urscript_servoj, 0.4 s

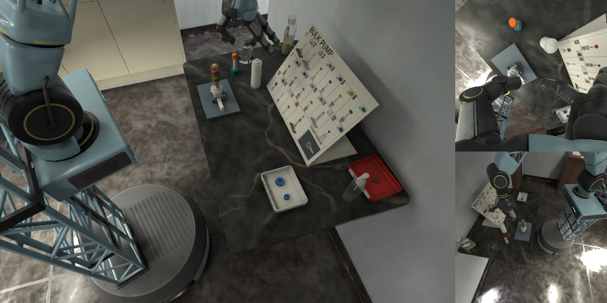R joints -8 30 6 108 -4 43 67, 675 140 977, 0 1 -100, 63 -78 0, 33, tips 0 -29 158, 30 125 157, 0 27 160, -30 123 158. Torso joints 512. Camera 202 -561 1551, 27 48 -83, 84 -54 -4
servoj([-0.1321, 0.5224, 0.1128, 1.8763, -0.0744, 0.7429, 1.1765])
rq_move(200)
set_thumb([0.000, -0.029, 0.158])
set_index([0.030, 0.125, 0.157])
set_middle([0.000, 0.027, 0.160])
set_ring([-0.030, 0.123, 0.158])
set_torso([0.512])

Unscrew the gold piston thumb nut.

servoj([-0.2881, 0.4762, -0.0603, 1.9708, 0.0547, 0.6929, 1.8253])
rq_move(199)
set_thumb([0.000, -0.030, 0.158])
set_ring([-0.030, 0.125, 0.157])
